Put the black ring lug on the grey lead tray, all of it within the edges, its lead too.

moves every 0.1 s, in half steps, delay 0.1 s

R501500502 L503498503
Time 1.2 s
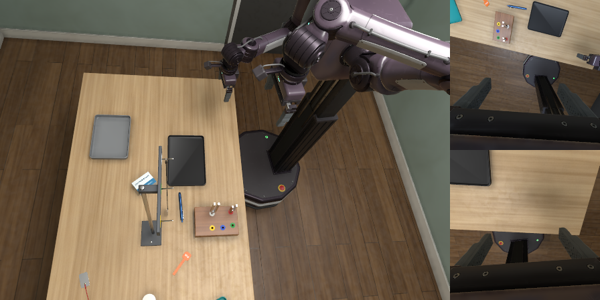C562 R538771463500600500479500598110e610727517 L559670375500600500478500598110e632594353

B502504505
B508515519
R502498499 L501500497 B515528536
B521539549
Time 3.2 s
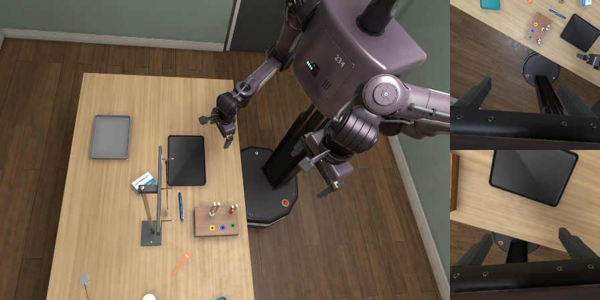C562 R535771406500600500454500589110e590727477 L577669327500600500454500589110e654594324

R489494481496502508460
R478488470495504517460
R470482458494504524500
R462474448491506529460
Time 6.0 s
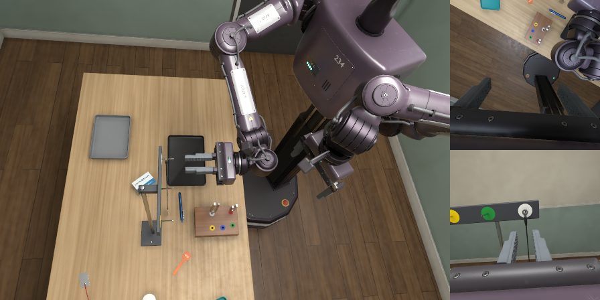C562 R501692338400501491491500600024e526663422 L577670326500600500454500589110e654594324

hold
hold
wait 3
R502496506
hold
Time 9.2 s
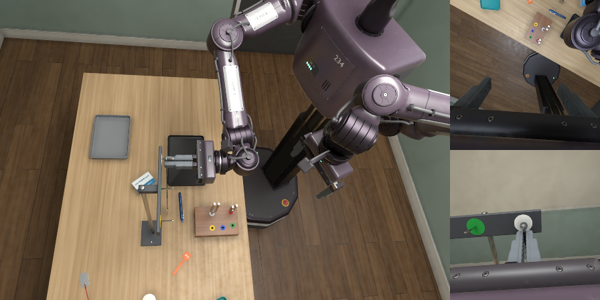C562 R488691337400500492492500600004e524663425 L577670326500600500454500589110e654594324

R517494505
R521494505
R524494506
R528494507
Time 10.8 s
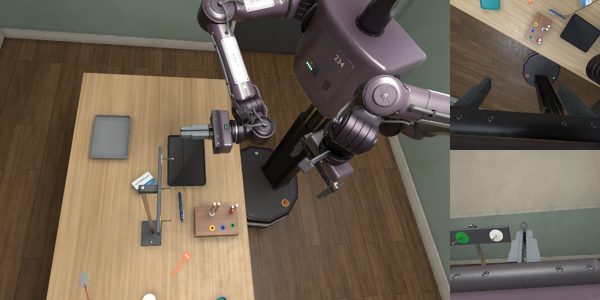C562 R495680358401503488488500599004e514651443 L577670326500600500454500589110e654594324

R448488574499496498500
R443488576499496498500
R439488578501496496500
R439490578501496496500
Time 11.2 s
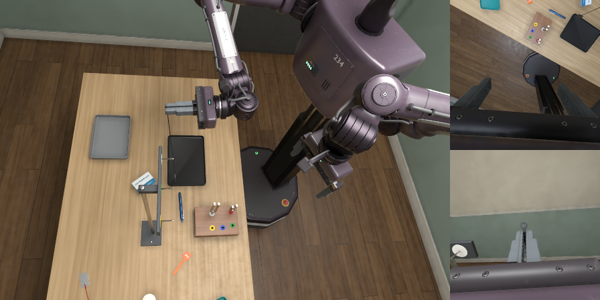C562 R484678372401505486486500599004e510648458 L577670326500600500454500589110e654594324

R439492578501496497500
R438494576501496497500
R440494575501496496500
R439498578501496496500
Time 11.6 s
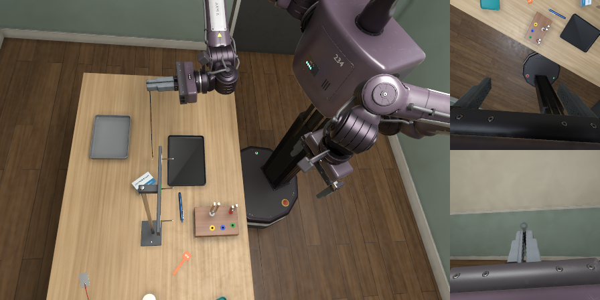C562 R470676389402508483482500598004e511646481 L577670327500600500454500589110e654594324

R436500581501494496500
R434500582501494496500
R435502583501494497500
R436504581501496497500
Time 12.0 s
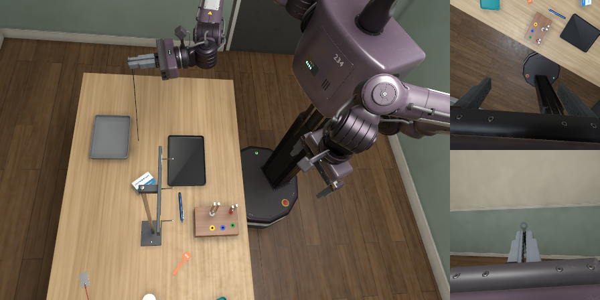C562 R455676406403511479479500598004e519652503 L577670327500600500454500589110e654594324

R440504575501496496500
R449508565501496496500
R457510558501496496500
R465512551501494496500
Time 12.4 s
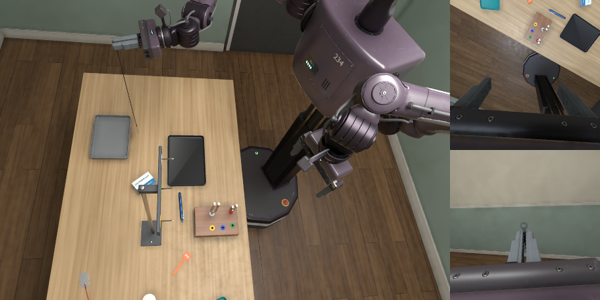C562 R442678422404514476475500597004e528655517 L577669327500600500454500589110e654594324

R470514545
R474516539499496498500
R476518534501496497500
R477518532e504494505
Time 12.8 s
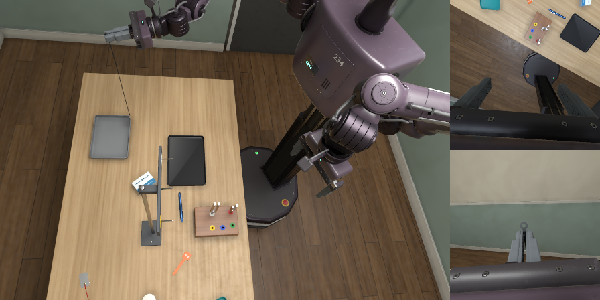C562 R434682433405517472472500596004e534655523 L577669327500600500454500589110e654594324

R481516528
R480512522500500500500
R483510519
R493504509
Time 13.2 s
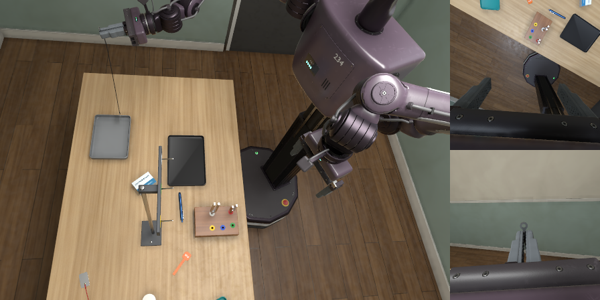C562 R429686438406517472471500596004e535654524 L577669327500600500454500589110e654594324

hold
hold
hold
hold
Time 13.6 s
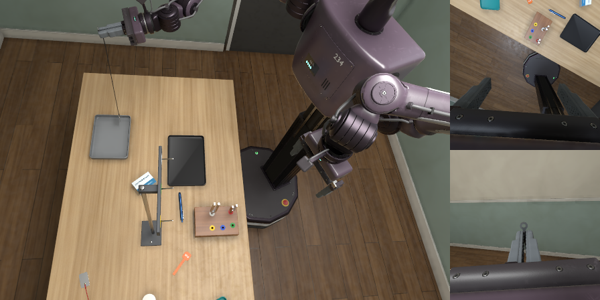C562 R429686439406517472471500596004e535654524 L577669327500600500454500589110e654594324

hold
R503496497
R505496496
hold
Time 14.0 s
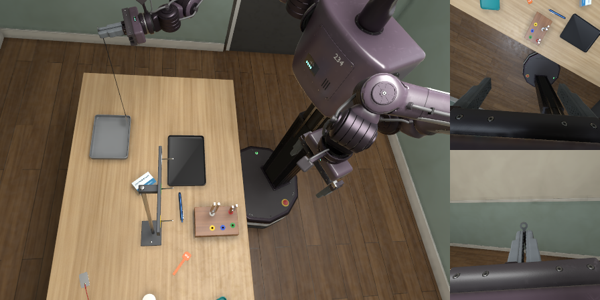C562 R429686438406517472471500596004e534654524 L577669327500600500454500589110e654594324

hold
hold
hold
hold
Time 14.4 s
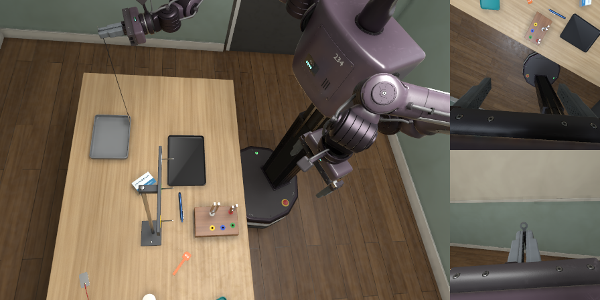C562 R429686438406517472471500596004e534654524 L577669327500600500454500589110e654594324

hold
hold
hold
hold
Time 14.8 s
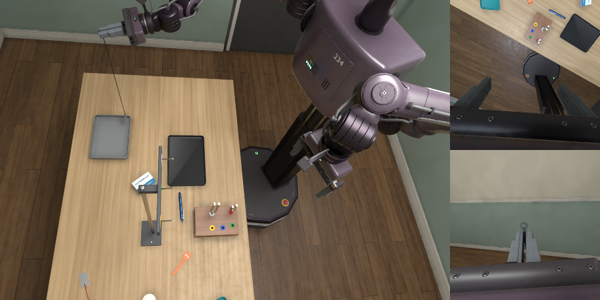C562 R429686438406517472471500596004e534654524 L577669327500600500454500589110e654594324

hold
hold
hold
hold
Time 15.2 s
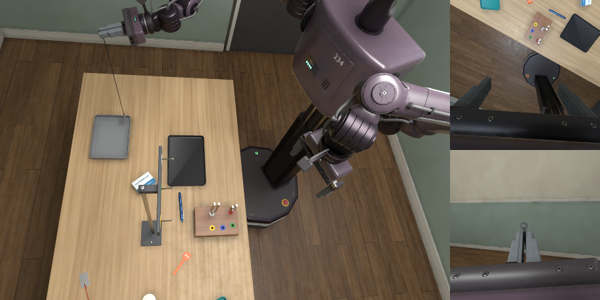C562 R429686438406517472471500596004e534654524 L577669327500600500454500589110e654594324

R504498501
R506498504 B502500501
R510498509 B504500502
R513498512 B505500503
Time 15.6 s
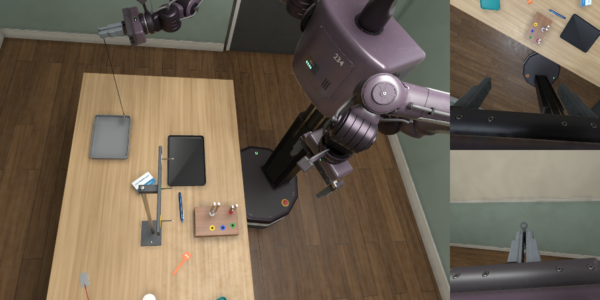C562 R429686438406517472471500596004e534654524 L577669327500600500454500589110e654594323

R514498516 B506500504
R518496519500502500500 B508500505
R521496522 B510500506
R524498525500502500500 B512500506
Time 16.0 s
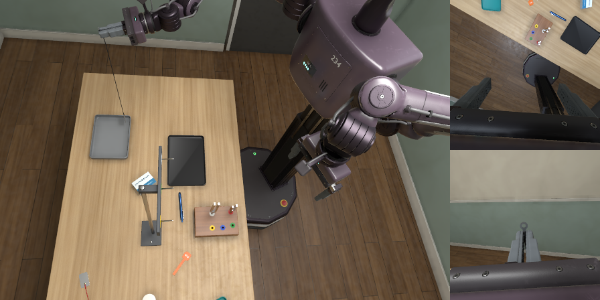C562 R429686438406517471471500596004e534654524 L575669325500600500452500588110e653594323

R525498529500504500500 B513500507
R529500532500504500500 B513500508
R529500534 B514499509
R533496537500504500500 B515499509
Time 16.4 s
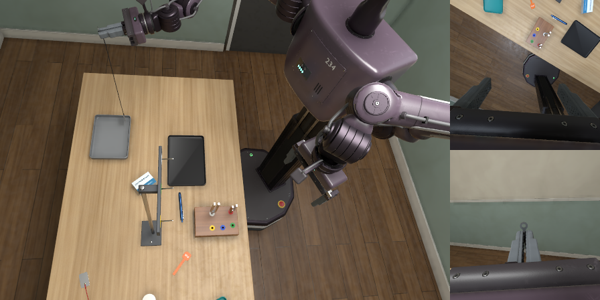C562 R429686438406517471470500596004e533654524 L572670320500600500450500587110e649594320

R533496539500504500500 B516500509
R533498537500504500500 B516500509
R532498535 B516500509
R533498537500504500500e539500520 B516500509
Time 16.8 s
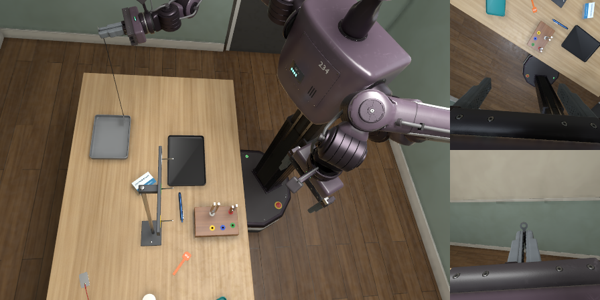C562 R429686438406518471471500596004e533653524 L569669316500600500448500585110e647594318

R533498537e541502519 B516500509
R533498537500504500500 B515499509
R531498538 B514499509
R529498534501504502500 B514500508
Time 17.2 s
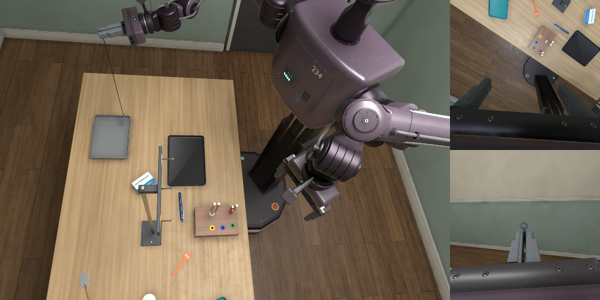C562 R429686438406518471471500596004e534652523 L566670311500600500446500584110e644594316

R528498530 B513500507
R525498527500502500500 B512500507
R523498523500502500500 B511500507
R521498522 B510500506
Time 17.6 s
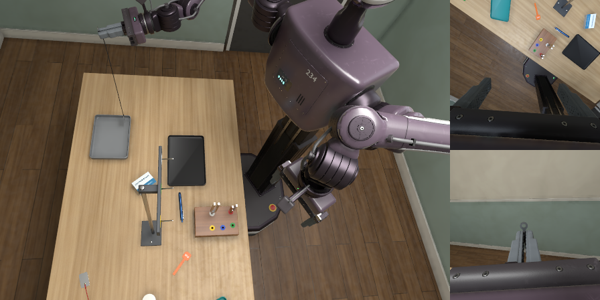C562 R429686437406518471470500596004e535651521 L564669308500600500444500583110e641594314

R518498519500502500500 B508500504
R514498516 B506500503
R513498512 B504500503
R509498507 B503500502
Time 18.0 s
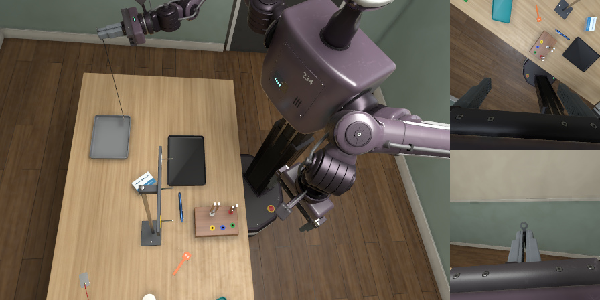C562 R429686437406518471470500595004e535649519 L562670305500600500443500582110e639594312

R506498504
hold
hold
hold
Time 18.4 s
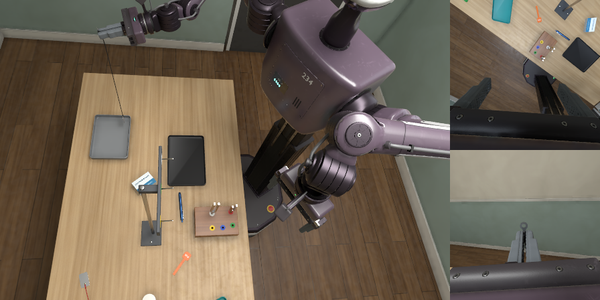C562 R429686437406518470470500595004e536649519 L562669305500600500442500582110e639594312

hold
L504504501
R504496501e503510501 L504510499e497510499
Re507518502 L504514499e496516501
